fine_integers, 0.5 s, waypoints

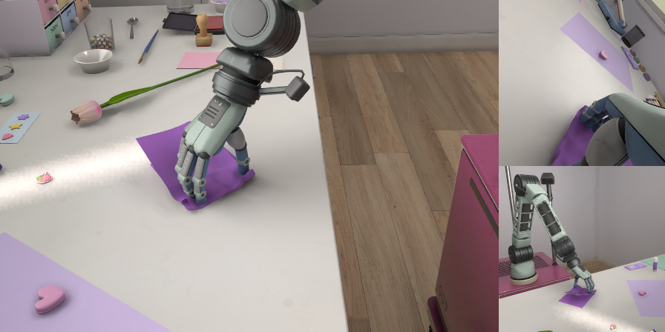R 813 103 758, -5 -11 -99, 74 67 -11, 63, tips 12 2 105, 18 78 106, 3 76 105, -10 75 103, -23 76 91. Camera 732 734 1182, 6 -84 -54, -100 -4 -4
81251,10337,75751,12638,28657,-1912,6275,1229,199,10477,1756,7823,10584,312,7645,10537,-1012,7512,10259,-2342,7626,9075

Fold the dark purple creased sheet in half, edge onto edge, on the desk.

81209,10153,75277,12530,28175,-190,7256,1322,-389,10475,1756,8071,10576,312,8245,10536,-1010,8142,10249,-2357,8234,8869
